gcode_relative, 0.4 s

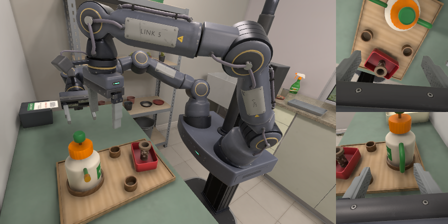R 631 -79 148, -15 91 -38, 99 16 0, 70. L 563 80 242, 1 1 -100, 44 -90 0, 100. Base. Camera 587 490 471, -41 -79 -46, -91 40 13

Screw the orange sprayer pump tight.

T1 G91 G1 X-2.6 Y-2.7 Z6.1
T2 G91 G1 X-9.7 Y-1.7 Z-0.3
